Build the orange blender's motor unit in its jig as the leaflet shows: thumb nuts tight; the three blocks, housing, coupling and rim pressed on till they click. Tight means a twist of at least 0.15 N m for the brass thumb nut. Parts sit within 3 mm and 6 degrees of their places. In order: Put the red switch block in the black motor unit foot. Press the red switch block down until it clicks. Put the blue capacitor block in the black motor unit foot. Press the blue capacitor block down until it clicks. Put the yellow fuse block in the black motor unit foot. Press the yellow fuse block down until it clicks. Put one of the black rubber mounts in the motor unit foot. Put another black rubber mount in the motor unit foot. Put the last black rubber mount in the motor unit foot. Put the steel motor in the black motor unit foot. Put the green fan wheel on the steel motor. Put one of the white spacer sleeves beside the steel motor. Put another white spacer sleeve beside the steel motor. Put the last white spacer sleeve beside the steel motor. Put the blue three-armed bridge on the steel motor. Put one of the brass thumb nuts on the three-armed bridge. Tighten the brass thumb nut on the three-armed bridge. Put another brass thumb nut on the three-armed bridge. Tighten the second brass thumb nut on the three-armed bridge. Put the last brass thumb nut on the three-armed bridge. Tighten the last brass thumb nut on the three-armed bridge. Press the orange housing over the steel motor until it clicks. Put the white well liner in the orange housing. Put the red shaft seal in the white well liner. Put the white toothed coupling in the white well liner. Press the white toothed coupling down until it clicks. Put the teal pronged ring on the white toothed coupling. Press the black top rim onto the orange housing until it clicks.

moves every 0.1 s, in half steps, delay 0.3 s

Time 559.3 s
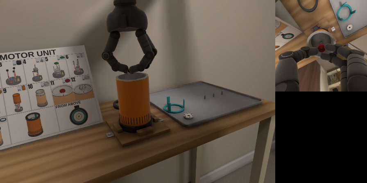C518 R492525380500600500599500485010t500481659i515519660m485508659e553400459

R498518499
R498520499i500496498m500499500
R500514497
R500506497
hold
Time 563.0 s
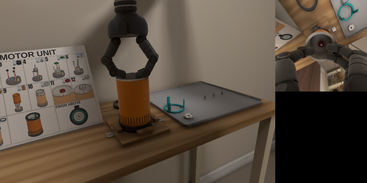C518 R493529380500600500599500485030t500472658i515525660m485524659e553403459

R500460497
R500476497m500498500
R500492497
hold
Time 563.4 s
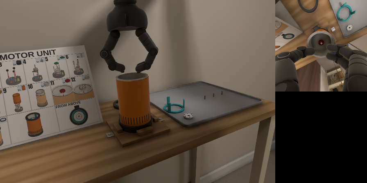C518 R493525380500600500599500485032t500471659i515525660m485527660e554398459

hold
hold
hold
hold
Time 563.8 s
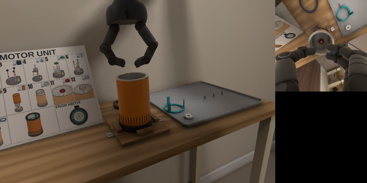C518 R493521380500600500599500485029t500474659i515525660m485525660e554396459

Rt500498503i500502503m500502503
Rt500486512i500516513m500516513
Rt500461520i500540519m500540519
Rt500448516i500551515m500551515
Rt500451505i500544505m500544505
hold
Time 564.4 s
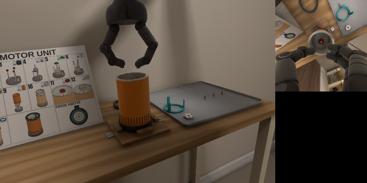C518 R493521380500600500599500485037t500470663i515529665m485529665e554396459

Rt500486497i500515498m500515498
hold
hold
R500480497
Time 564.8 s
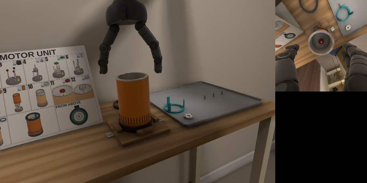C518 R493521380500600500599500485147t500413678i515582679m485582679e554396459

R502460497e508452496
R511448498500496500500e515424493
R524448500500488500500t500504500i500496500m500496500e528436498
R541472505500476500500t500512500i500488500m500488500e542472510
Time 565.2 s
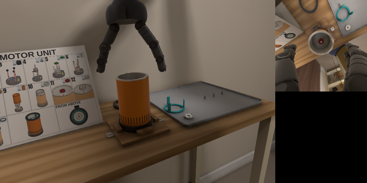C518 R493519380500600500599500485152t500408677i515591678m485591678e554395459

R555502510500466500500t500512500
R559516513500464500500t500510499i500490499m500490499
R562518513500464497500t500508499i500490499m500490499
R563520511500462497500t500506500i500489500m500489500
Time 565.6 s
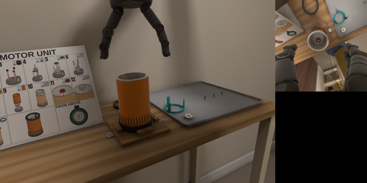C518 R498510381500600500600500495150t500413677i515585679m485585679e559382458

R563520508500462500500t500506500i500488500m500488500
R566520508500462500500t500506500i500488500m500488500e560516519
R565520510500464500500t500507500i500489500m500488500
R563518511501464498500t500508500i500488500m500488500
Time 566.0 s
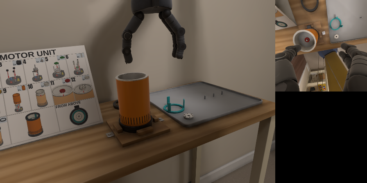C518 R512515385500600500597500524123t500425676i515571678m485571678e570385463

R565518512501462498500t500508500i500488500m500488500
R561522512500464500500t500509500i500488500m500488500
R556528508500466500500t500509500i500488500m500488500e559526513
R543552506501476498500t500510500i500488500m500488500
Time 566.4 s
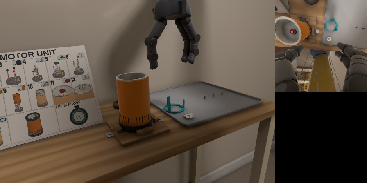C518 R526520387500600500586500551101t500433677i515557678m485557678e582389467

R525576503501488498500t500509500i500488500m500488500
R511592498t500511500i500488500m500488500
R504596498500498500500t500512500i500495500m500495500e504580505
R502590497t500512500i500495500m500495500e503570502
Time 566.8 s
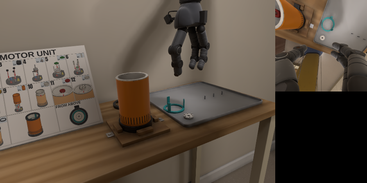C518 R538528390500600500571500570076t500444677i515543678m485542678e592396470

R502580497t500512500i500497500m500497500
R502560497t500501500i500498500m500499500e523568499
R501540496t500503499i500495499m500496499e536566501
R500518497t500504500i500499500m500499500e532542501
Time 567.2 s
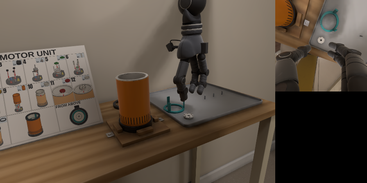C518 R539549391501600500569500572053t500458677i515533678m485533678e591413471

Re517512500
Rt500504500
Ri500499500m500499500
Rt500502500i500501500m500501500
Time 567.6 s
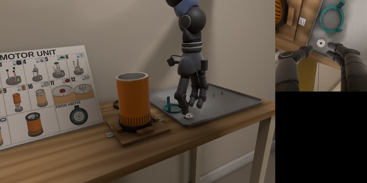C518 R540559391501600500569500572043t500463676i515529678m485529678e594426470

hold
Ri500501500m500501500
hold
hold
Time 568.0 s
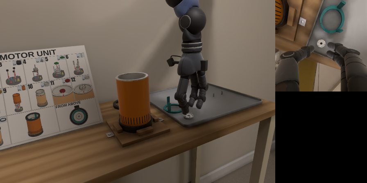C518 R539559391500600500569500572040t500467676i515529678m485530678e594426470

hold
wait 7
R501498498500494500500
R501500498500488500500
R501504498500480500500
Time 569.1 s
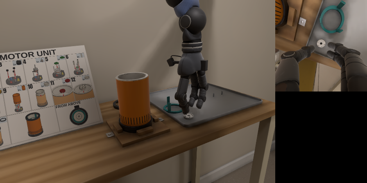C518 R540559391500600500569500572039t500469677i515530678m485530678e594426470

R501504498500474500500
R501504498500470500500
R501506498500466500500
R501508498500466500500
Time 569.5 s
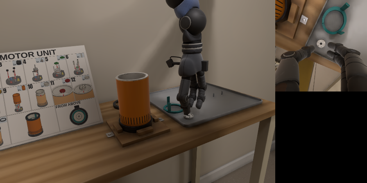C518 R540560391500600500560500580039t500469677i515530678m485530678e595426470

R501508498500468500500
R501510498500474500500e506500502
R501512498502482501500
R500516497502490501500
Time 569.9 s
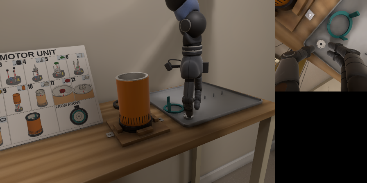C518 R540562391500600500538500592039t500469677i515530678m485530678e595427470

R501518496
R502510497
hold
hold
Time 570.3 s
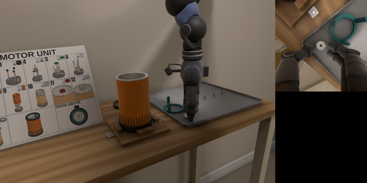C518 R540566391500600501527499596039t500469677i515530678m485530678e594428470

Rt500504500i500496500m500496500
Rt500505500i500495500m500495500
Rt500505500i500495500m500495500
Rt500505500i500495500m500495500
R500498497t500505500i500495500m500495500
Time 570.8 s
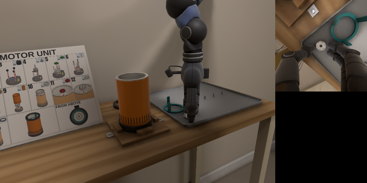C518 R540567391500600500527500596038t500469677i515530678m485530678e594430470

Rt500502500i500499500m500495500
Rt500500499m500495500
Rm500495500
Rm500495500
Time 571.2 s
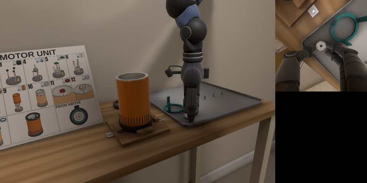C518 R540567391500600500527500596028t500474677i515525678m485524678e594430470

Rm500495500
Rt500499500m500495500
Rm500495500
Rm500495500
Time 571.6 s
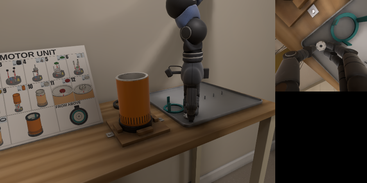C518 R540567391500600500527500596026t500473676i515525678m485518678e594430470

Rm500495500
Rm500495500
Rt500502499i500497499m500499499
Rt500504499i500496499m500499499
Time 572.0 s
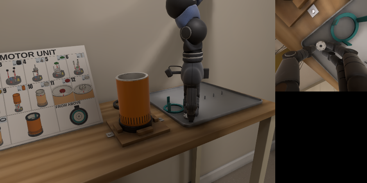C518 R540567391500600501527499596024t500472676i515525678m485512678e594430470

hold
hold
Rt500502500
hold
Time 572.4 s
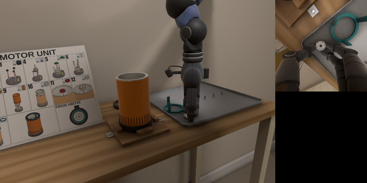C518 R540567391500600501527499596021t500473676i515524678m485509678e594430470

hold
R500486497
R500470497
R500452497
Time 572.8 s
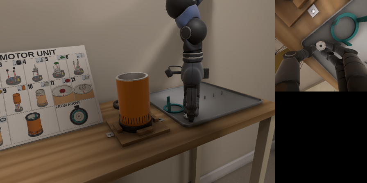C518 R540567391500600501527500596021t500473676i515524678m485509678e594430470

R500436497
R498416496e510436507
R498404496
R498400496
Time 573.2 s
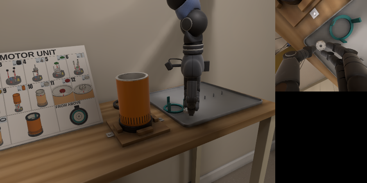C518 R540559392500600501527500596021t500473676i515524678m485509678e595426470

R495402496t500503499
R474412491500508497500e488428496
R450424484500516497500e463436493
R425446481501522498500i500496499e439456488
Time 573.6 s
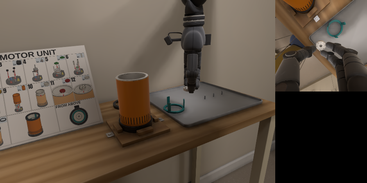C518 R540538391499600501527500596021t500473676i515524678m485509678e596411471

R410464477501526498500e423470484
R404470475500528500500e419472479
R404470475500530500500
R409472476500530500500
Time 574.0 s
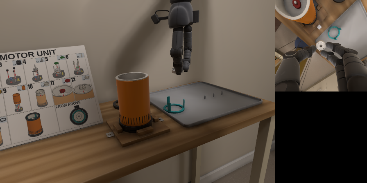C518 R528524388500600501539499592020t500474676i515524678m485509678e587398469

R412474476500528500500
R419480479499526502500
R432492481500522503500e456498483
R458510487502514501500e467508488
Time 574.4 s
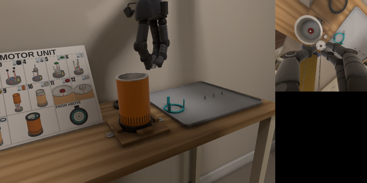C518 R507518384501600500559499581020t500474676i515524678m485509678e567392463

R481524492e486520499
R495518496
hold
hold
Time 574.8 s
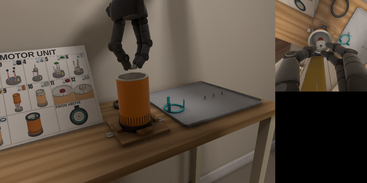C518 R494519380501600500570499571020t500474676i515524678m485509678e555391458

hold
hold
hold
hold
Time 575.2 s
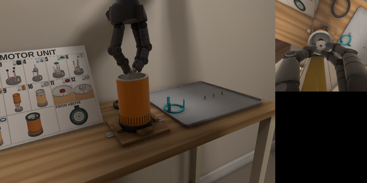C518 R494520381500600500570499572020t500474676i515524678m485509678e554393458

hold
R501508496
R502516494
R501518496
R502516497
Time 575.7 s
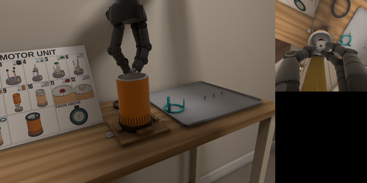C518 R494520381500600500570500572020t500474676i515524678m485509678e554393458

R502514497
R501512498
hold
hold
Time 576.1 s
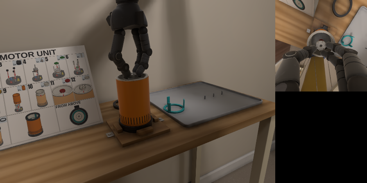C518 R494524380500600500570500572020t500474676i515524678m485509678e553397458

hold
hold
hold
hold
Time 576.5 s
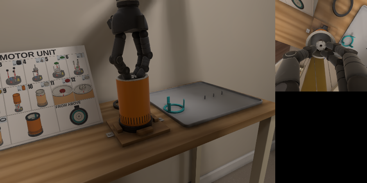C518 R495526380500600500570500572020t500474676i515524678m485509678e553398459

hold
Rt500501500i500498500
Rt500501500i500499500
Rt500498500i500501500m500502500
Rt500497500i500503500m500503500
Rt500496500i500504500m500505500
Rt500495500i500505500m500510500
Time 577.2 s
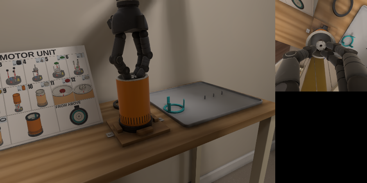C518 R495526380500600500570500572021t500473676i515524678m485509678e553398459

Rt500498500i500503500m500517501
hold
hold
R501500496i500501500m500509501
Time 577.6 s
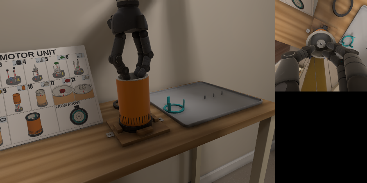C518 R494526380500600500570500572028t500470676i515527678m485514677e553398459

Rt500498501m500509501
Rm500510501
Rt500497501
Rt500496501i500499500m500510502
Rm500511502
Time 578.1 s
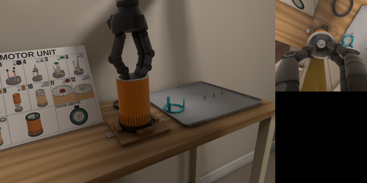C518 R494526380500600500570500572033t500471676i515529678m485524677e553398459

R502496497
R502488497t500495502m500512503
R502482497t500495501
R502480497t500495501m500510503
R501484496t500500499
Rt500503499m500499500
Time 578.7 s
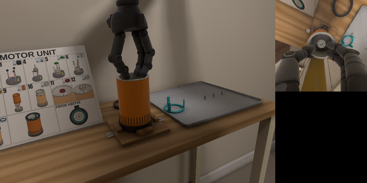C518 R494525380500600500570500572036t500470677i515528678m485528677e554397459

Rt500504499m500493498
Rm500492498
hold
hold
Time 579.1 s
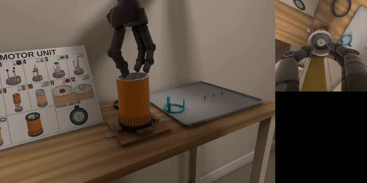C518 R495522380500600500570500572044t500467677i515528678m485537680e554395459

hold
hold
R491500499t500504500i500495500m500495500
R486500499
R488500499t500504500i500495500m500495500
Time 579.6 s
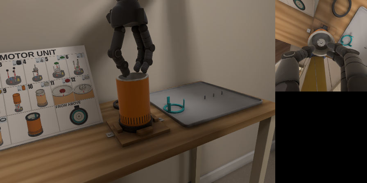C518 R494522380500600500570500572037t500470676i515528678m485529678e554395459

Rt500504500i500495500m500495500
Rt500504500i500495500m500495500
Rt500504500i500495500m500495500
Rt500504500i500495500m500495500
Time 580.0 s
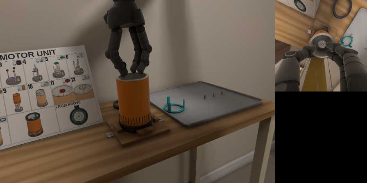C518 R492523381500600500570499572028t500473676i515524678m485525678e553396458

Rt500504500i500495500m500495500
Rt500504500i500495500m500495500
Rt500504500i500494500m500495500
Rt500504500i500494500m500495500
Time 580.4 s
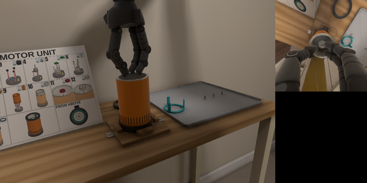C518 R492523381500600500570500572018t500478676i515518678m485519678e553396458

Rt500504500i500494500m500495500
Rt500504500i500495500m500495500
Rt500504500m500495500
Rt500504500
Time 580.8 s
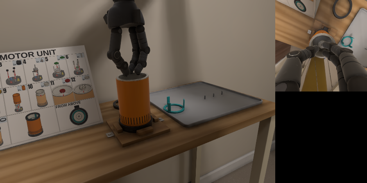C518 R492523381500600500570500572007t500483676i515512678m485513678e553396458

Rt500504501
Rt500502500
Rt500508496i500493497m500493497
Rt500517491i500486493m500486493
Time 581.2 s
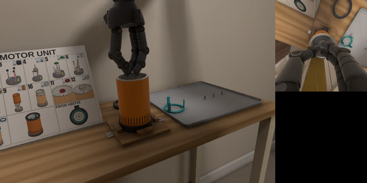C518 R492523381500600500570500572000t500488676i515507678m485508678e553396458

Rt500528483i500477487m500477487
R500506497t500521488i500483491m500483491
R500518497t500514492i500488494m500488494
R502526497t500507496i500493497m500493497e502516504
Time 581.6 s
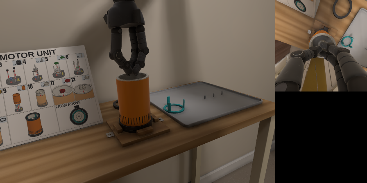C518 R492523381500600500570500572000t500493675i515504677m485504677e553396458

R501526498t500502499i500498499m500498499
R500518497t500496501i500503501m500503501
hold
hold
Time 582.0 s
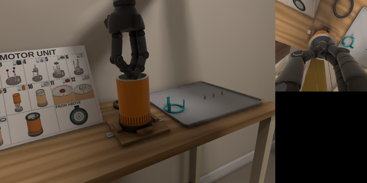C518 R492526381500600500570500572000t500494674i515503676m485503676e552398458

Rt500510495i500491496m500492497
Rt500522487i500482490m500483491
R500506497t500527483i500478488m500478488
R500512497
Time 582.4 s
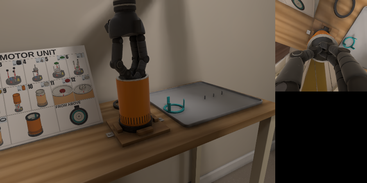C518 R492529381500600500570500572000t500492674i515505677m485504676e552399458

R501516496t500525485
R501522496i500480489m500480490
R501524496i500480489
Ri500478489m500480491
